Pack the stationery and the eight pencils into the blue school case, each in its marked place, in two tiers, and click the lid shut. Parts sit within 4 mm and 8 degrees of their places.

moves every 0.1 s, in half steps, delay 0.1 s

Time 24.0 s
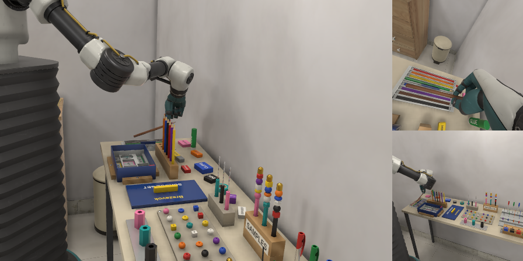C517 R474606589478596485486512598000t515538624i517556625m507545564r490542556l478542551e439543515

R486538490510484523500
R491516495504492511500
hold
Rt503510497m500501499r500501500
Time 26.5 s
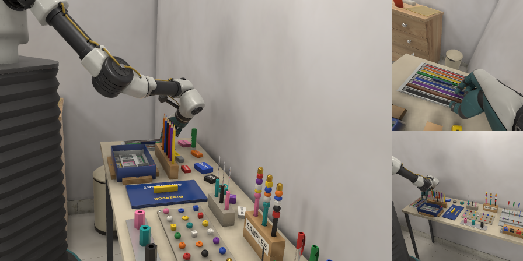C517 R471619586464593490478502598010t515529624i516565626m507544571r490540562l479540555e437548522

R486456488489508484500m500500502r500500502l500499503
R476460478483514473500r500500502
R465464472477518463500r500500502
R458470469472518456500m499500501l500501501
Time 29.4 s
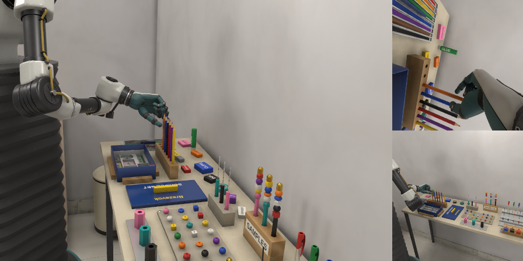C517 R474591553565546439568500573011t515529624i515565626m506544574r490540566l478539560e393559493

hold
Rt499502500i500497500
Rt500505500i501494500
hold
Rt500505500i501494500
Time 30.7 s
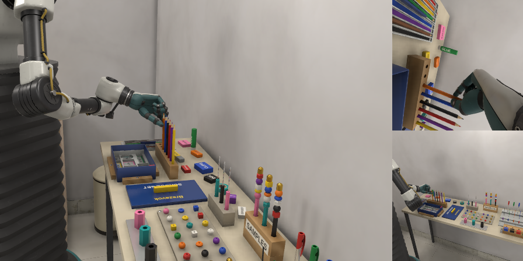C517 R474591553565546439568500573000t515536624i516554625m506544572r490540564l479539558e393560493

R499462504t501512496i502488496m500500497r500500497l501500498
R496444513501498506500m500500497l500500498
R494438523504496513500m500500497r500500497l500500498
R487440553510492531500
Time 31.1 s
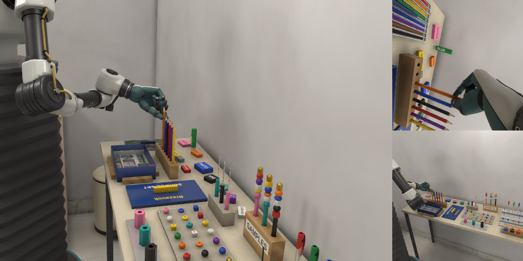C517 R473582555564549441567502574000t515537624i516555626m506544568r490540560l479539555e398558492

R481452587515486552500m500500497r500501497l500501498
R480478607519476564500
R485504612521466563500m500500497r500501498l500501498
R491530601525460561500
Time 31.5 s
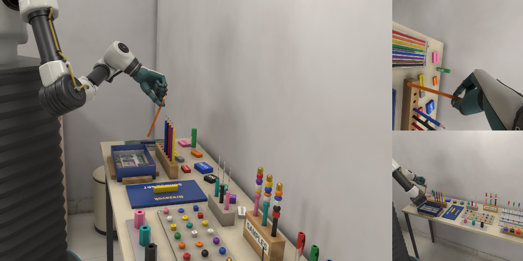C517 R469578575547577458550516585000t515537624i516555626m506544565r490541558l479541552e413558502

R496552580527460558500
R497568562527462560500m500501498r500501499l500501499
R497574553525464561500
R500572549521466559500
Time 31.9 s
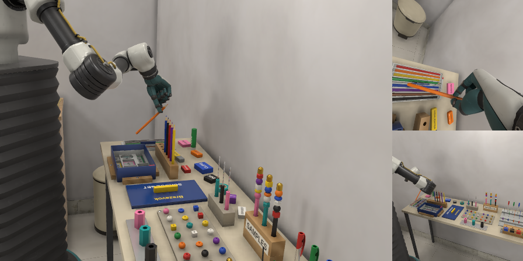C517 R468589588524595479522516596000t515537624i516555626m506545563r490541557l478541551e429544499

R504572546518466558500r499502499
R504570544516468554500
R503564538511470549500
R500556535506472544500
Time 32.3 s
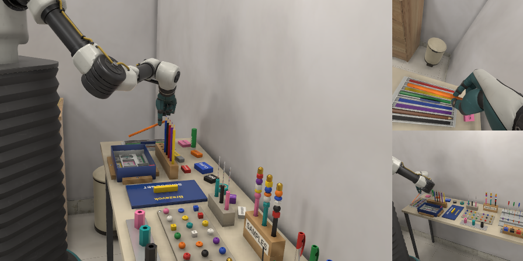C517 R467606598485598491491507599000t515537624i516555626m506545562r490543556l478542551e434548514

R499544529504476536500
R496536525503480530500
R497520515501486518500
hold
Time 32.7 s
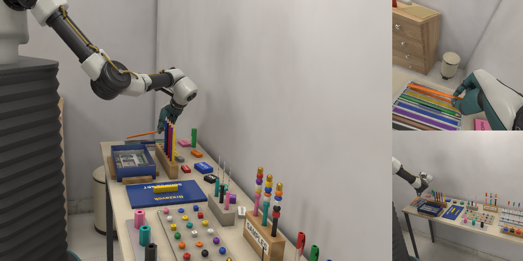C517 R466613603466594490476502597000t515537624i516555626m506545562r490543556l478542551e434552530

R498498498
hold
hold
hold
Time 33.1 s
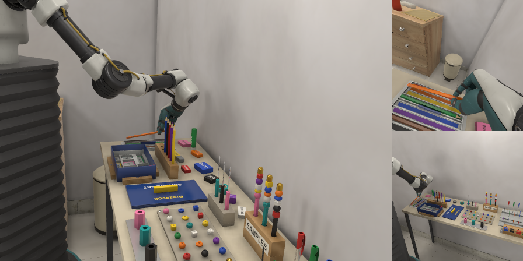C517 R466613603465593489475502597000t515537624i516555626m506545562r490543556l478542551e434552534

hold
R498496498
hold
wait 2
R495510497498502502500
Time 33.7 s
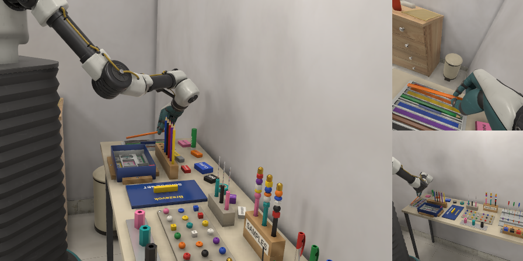C517 R466613603465593489475502597000t515537624i516555626m506545562r490543556l478542551e434552533

R495522497
R496526499
R496520501
R496512499
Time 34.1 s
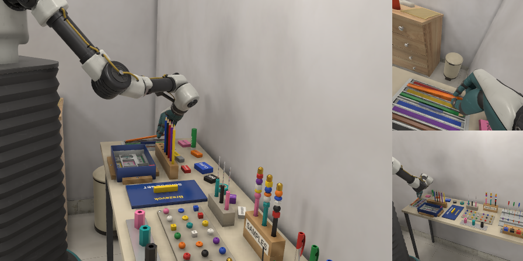C517 R466618603464593489476502597000t515537624i516555626m506545562r490543556l478542551e433553535

hold
hold
hold
Rt501506499i501494498
Rt499500500i500499500
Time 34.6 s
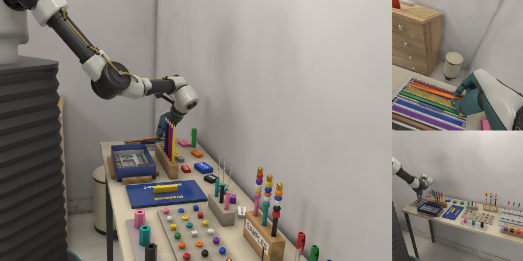C517 R466619603464593489476502597000t515537624i516555626m506545562r490543556l478542551e432553536

Rt500498500i500502500
Rt500496500i499504500
Rt501491499i499511499m500500502r500499502l500499501
Rt501492500m500497504r501497503l500500503
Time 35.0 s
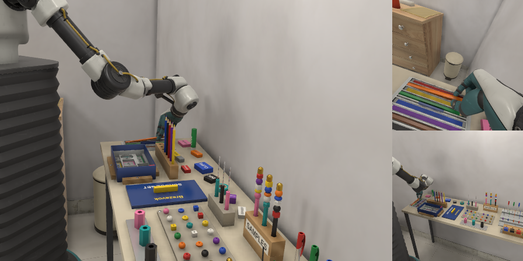C517 R466619603464593489476502597003t514534624i516557626m506545562r490543556l478542551e432553536

Rt500496500i499506500m500500506r500499505l500499503
Rm500498505r500499503l501498506
R498486500t500501500i500499500m500500506r500501505
R498468500m500500505r500499505l500500503
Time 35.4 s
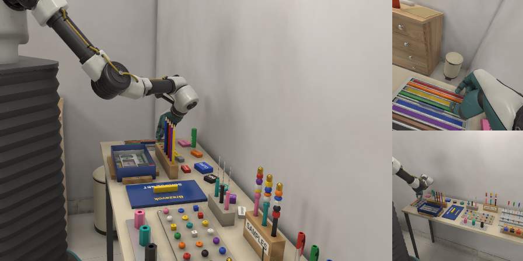C517 R466619603464593489476502597012t515528624i515566626m507543568r490541561l478540556e432553536

R501456492501506492500m500501504l500500502
R502454475503518481500r500500502
R499456460505526471500m500500502r500500501
R497460450504532463500r500500501l501500501
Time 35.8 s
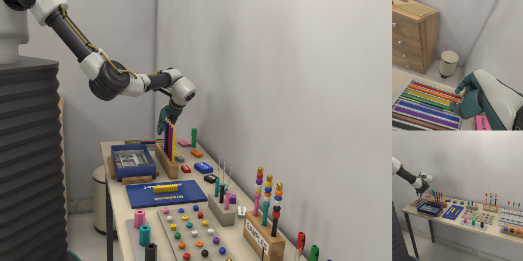C517 R467610599475597493487503599011t515528624i515565625m507544573r490541565l478539559e434549518

R496468446503534457500
R495470448503534457500
R494472456501532459500
R497476460497530462500
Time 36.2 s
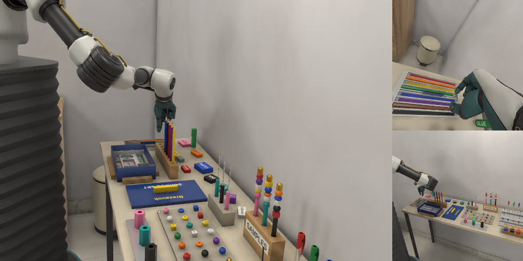C517 R468605588503600497511502599011t515528624i515565625m507543574r490540566l479539560e434536494

R499478462493530463500
R501478457491534461500
R502476455488536457500
R503474449483540452500
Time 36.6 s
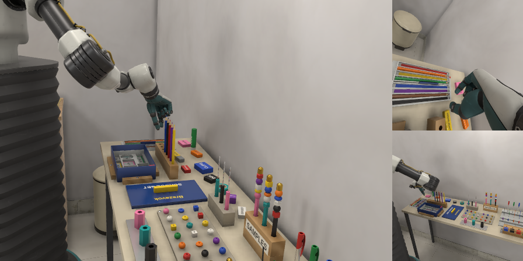C517 R468600579528595489533501594011t515528624i515565625m507543574r490540566l479539560e426536486

R506472442477546449500
R507470438470552446500
R507470436462554448500
R507472438457552453500
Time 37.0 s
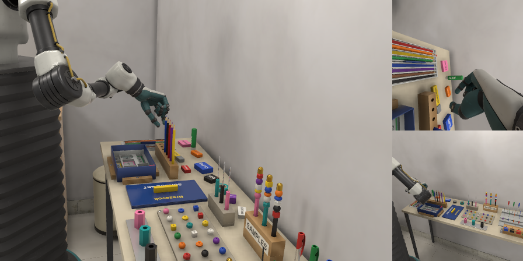C517 R470594567549580465559499581011t515528624i515565625m507543574r490540566l479539560e409551488

R510474441456550459500
R511482445460544467500
R515494449468534477500
R516504454479520487500
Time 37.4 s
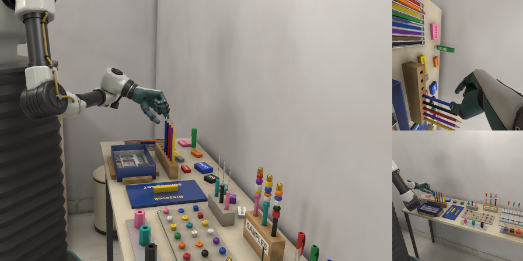C517 R473589553549550429582500557011t515528624i515565625m507543574r490540566l479539560e394564503

R518510464491508494500
R514512475
hold
hold
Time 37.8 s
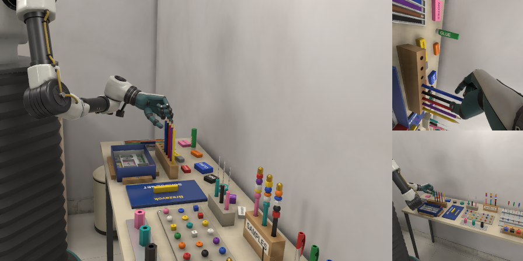C517 R476591547548545425584499554011t515528624i515565625m507543574r490540566l479539560e397562500

hold
hold
hold
R501498504
hold
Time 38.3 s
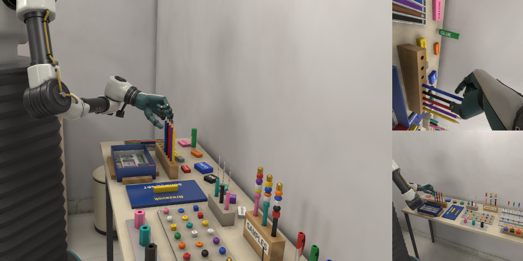C517 R476591547548545425584499554011t515528624i515565625m507543574r490540566l479539560e397562500

R499498504
hold
R498498502
hold
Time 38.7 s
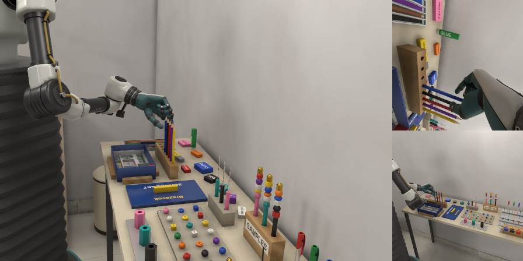C517 R476591547548545425584499554011t515528624i515565625m507543574r490540566l479539560e397562500

Rt500505500i500495500
hold
Ri500495500
Rt500504500i501494500
Rt500504500i501495500
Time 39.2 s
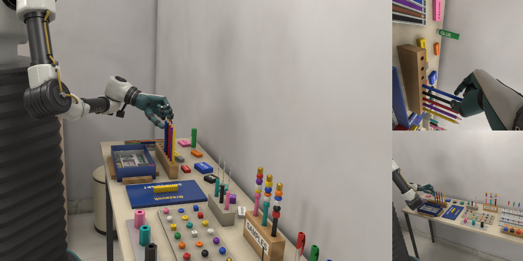C517 R476591547548545425584499554004t515533624i516560626m507543574r490540566l479539560e397562500

Rt500504500i501494500
Rt500505500i501494500
Rt500503499i500495498
Rt501507497i501492496m500500497r500500498l500500498
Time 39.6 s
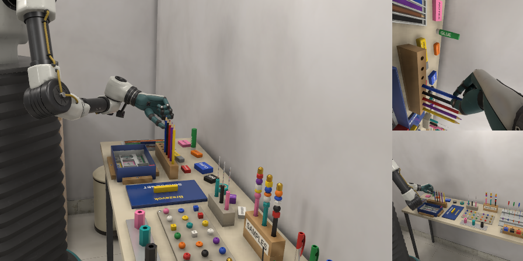C517 R476591547548545425584499554000t515536625i516556627m507543574r490540566l479539560e397562500

Rt501511496i502489495r500500497
R498490502t501511496m500500497l501500497
R498472502m500500497r500500497
R503452506500498502500m500500497r500500497l501500498
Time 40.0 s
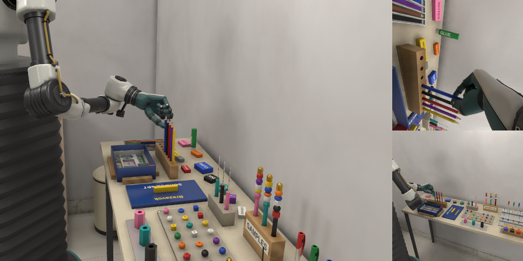C517 R476589547548545425584499554000t515537624i516555625m507543571r490540563l479539557e398562500

R510438512501496506500i502489496m500500497l500500498
R527440526505488515500m500500497r500500497l500500498
R547452549509476529500
R555470568513468540500m500500497r500501497l500501498
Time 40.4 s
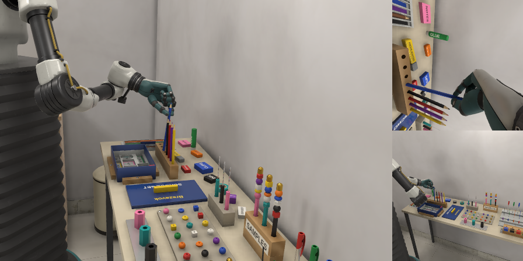C517 R480579550549551429581504559000t515537624i517555625m507544567r490540560l479540554e406558498

R537490585519464549500
R508508592524466557500m500500497r500501498l500501498
R483522597527468560500
R470530595527472562500m500501498r499501498l500501498
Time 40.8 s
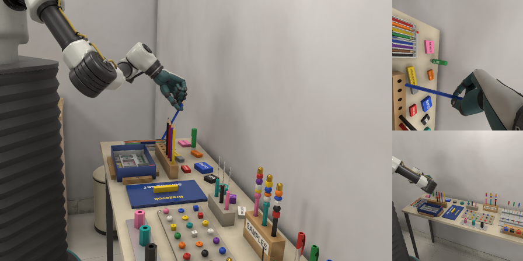C517 R486579567542575449560520578000t515537624i517555625m507544564r490541558l479541552e429542496

R465542587525474563500
R465550579525472561500
R465560567527468560500
R470566550528464556500
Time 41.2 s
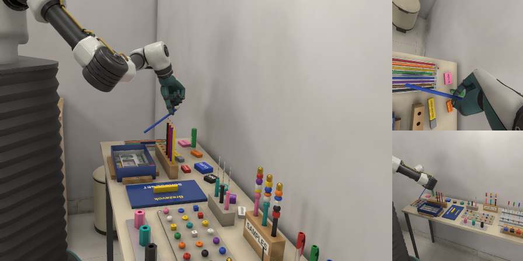C517 R477591586509595471528526592000t515537624i517555625m507545563r490542556l478542551e437540504

R474572535528462554500
R476576525526460552500
R480574514523458549500
R483566507522460543500
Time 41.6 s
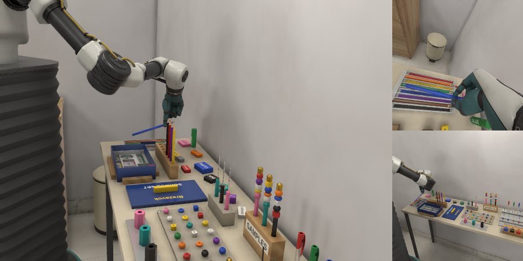C517 R472604592483597484498516599000t515537624i517555625m507545563r490542556l478542551e437543510

R485548505516468532500t502510497r500501500
R489532504510478523500
R492514501
hold
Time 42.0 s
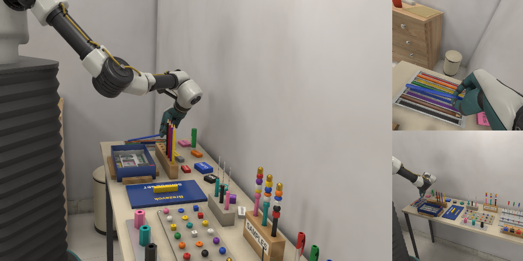C517 R470613593465593489476503597000t515537624i517555625m507545563r490542556l478542551e437548524

hold
R498496498500500500500
hold
hold
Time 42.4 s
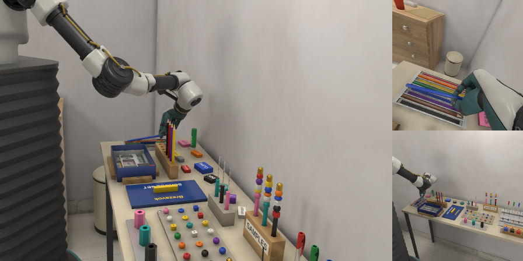C517 R469614593465593489476503597000t515537624i517555625m507545563r490543556l478542551e436549525

R498504500
R498518498
R496524499
R496522499502500500500
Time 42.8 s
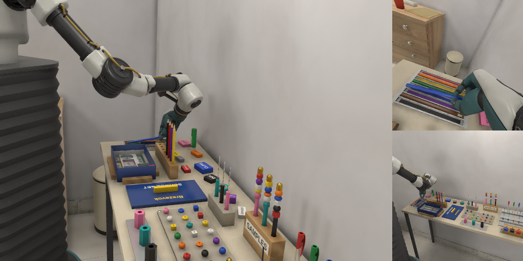C517 R469617592465593488476503597000t515537624i517555625m507545563r490543556l478542551e436550527

R496514501
hold
hold
hold
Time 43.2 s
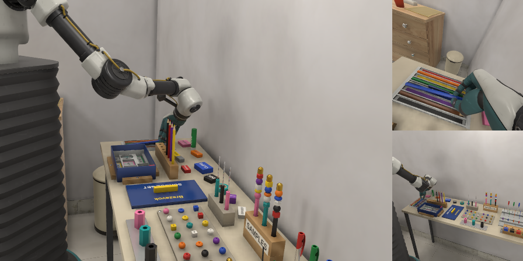C517 R469619593465593489476502597000t515537624i517555625m507545563r490543556l478542551e435550528

hold
Rt503510497
R498496498
R499494496
hold
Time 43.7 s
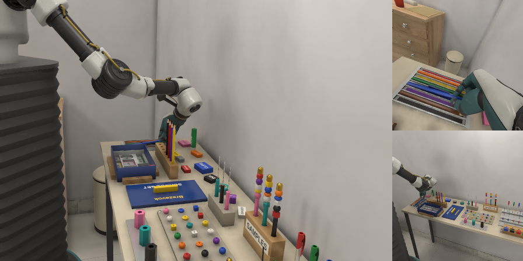C517 R469619592465593489476502597000t516537624i517555625m507545563r490543556l478542551e435550528

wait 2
Rt501507498i501492497
Rt500502499i500498499
Rt500499500i500501500
Rt500497500i500503500
